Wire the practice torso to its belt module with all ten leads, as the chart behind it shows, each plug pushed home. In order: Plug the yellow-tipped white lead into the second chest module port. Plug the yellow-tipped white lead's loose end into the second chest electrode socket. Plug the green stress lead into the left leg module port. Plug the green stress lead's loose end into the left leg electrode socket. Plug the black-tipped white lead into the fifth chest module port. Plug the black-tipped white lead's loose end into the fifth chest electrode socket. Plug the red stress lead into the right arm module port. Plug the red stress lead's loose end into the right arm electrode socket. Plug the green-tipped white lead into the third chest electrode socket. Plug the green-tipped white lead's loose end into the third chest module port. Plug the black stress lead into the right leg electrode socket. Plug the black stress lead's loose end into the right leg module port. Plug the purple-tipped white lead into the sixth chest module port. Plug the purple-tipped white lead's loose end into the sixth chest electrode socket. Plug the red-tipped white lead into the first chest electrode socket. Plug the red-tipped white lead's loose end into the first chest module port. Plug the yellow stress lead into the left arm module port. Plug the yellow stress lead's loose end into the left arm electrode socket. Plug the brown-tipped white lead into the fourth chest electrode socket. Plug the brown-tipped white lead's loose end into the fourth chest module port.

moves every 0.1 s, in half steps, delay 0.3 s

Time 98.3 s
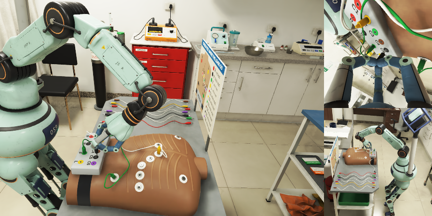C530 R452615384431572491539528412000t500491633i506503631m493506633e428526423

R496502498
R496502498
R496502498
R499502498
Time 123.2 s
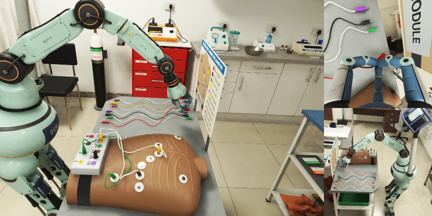C530 R532627475543590504564473429001t500491632i506503630m493506633e434525464

R421452445471474530500
R420458443470476531500
R419460442468474532500
R419464442469474533500
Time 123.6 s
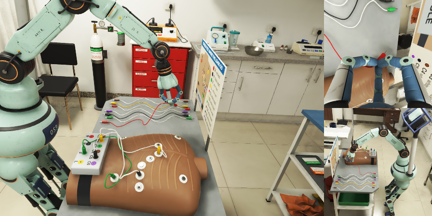C530 R516615464527596493580474446001t500491632i506503630m493506633e424513461

R419468442469474533500
R417470441468474532500
R417472441468474532500
R415474442468472532500
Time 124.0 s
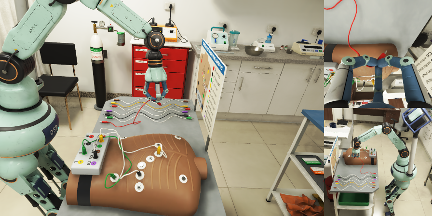C530 R497607451509596475593483468001t500491632i506503630m493506633e417505460

R414478440468474532500
R413480439470476531500
R414482440470476528500
R411484440472478527500
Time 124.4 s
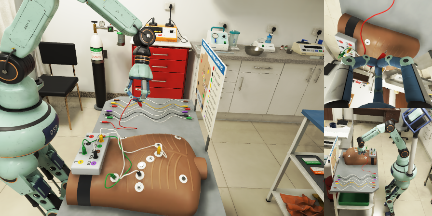C530 R479601437496589454600500490001t500491632i506503630m493506633e409499459

R411486440475480525500
R414494440478482521500
R417506441481484519500
R430526452487490513500
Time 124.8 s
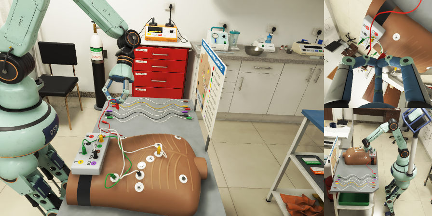C530 R459597424489576436598519505001t500491632i506503630m493506633e401494458

R449546463493496507500
R470556478
R489554493
R496544498t500507495i494497496m509493492
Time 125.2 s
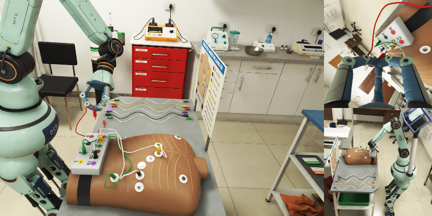C530 R443600412489566426595530512001t500491632i506503630m493506633e394491456

R499532498t500506496i496498497m508494494
R500518500
hold
hold
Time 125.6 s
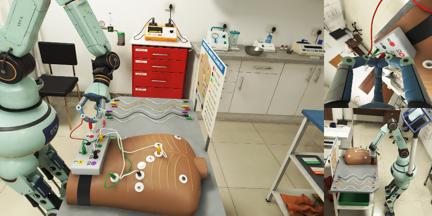C530 R440610410488566425594531512001t500491632i506503630m493506633e402495456

hold
hold
R498502501
R498506504
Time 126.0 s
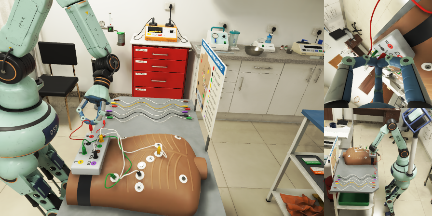C530 R440612410488566426594531512001t500491632i506503630m493506633e404496456

R498508504
R498508504501500502500
R499508506
R499510506
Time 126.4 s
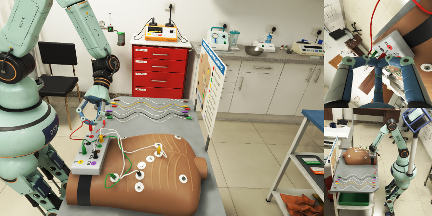C530 R440613411488566426594531512001t500491632i506503630m493506633e404496456

R499508503
R499506498
R501504494
R503504493
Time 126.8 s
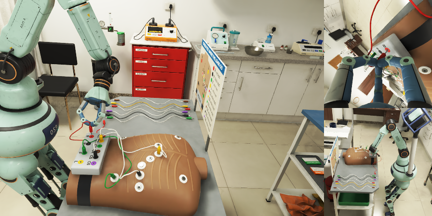C530 R439615412487566426594532512000t500491632i506503630m493506633e406497456

hold
R502502496
R501502494
R501504494
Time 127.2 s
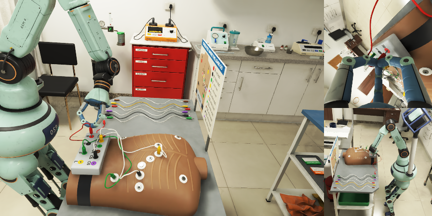C530 R440616411487566426594532512000t500491632i506503630m493506633e407498456

hold
R500502500
R499504503
R499506503
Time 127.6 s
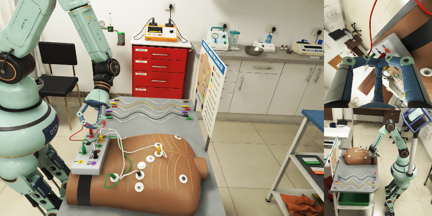C530 R440616410487566426594532512001t500491632i506503630m493506633e407498455

R499506503t500507496i494497497m508493493
R499506503t500508495i493496495m510492491
Rm511492491
R498504501t500509494i492496494
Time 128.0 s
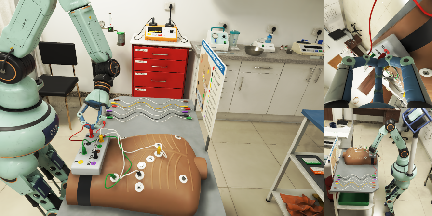C530 R440617410487566426594532512001t500491632i506503630m493506633e408498456

hold
hold
R500504500
R501508497
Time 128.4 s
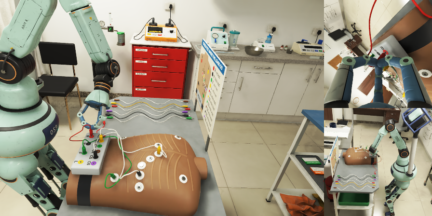C530 R440617411487566426594532512000t500491633i506503630m493506633e408499456

R501512497
R501514497
R501516497
R501518497
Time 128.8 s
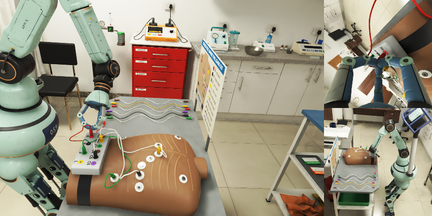C530 R440618410487566426594532512000t500491633i506503630m493506633e408499456

hold
hold
hold
R501506497t500508495i495497496m510493492
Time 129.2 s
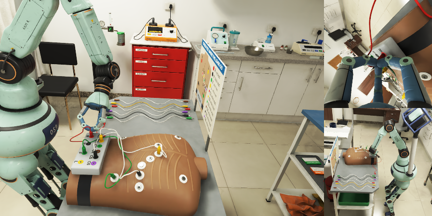C530 R440619410487566426594532512001t500491633i505503630m492505633e410500456

R502502499499500498500t500500497i502501499m502498495
Rt500492500i509506502m493503499
R500498500t500489502i512507503m490505500
R500482507501498502500t500489501i511507503m489505501
R501466513506498501500t500495500m494503501
R501454528514496500500m498501500
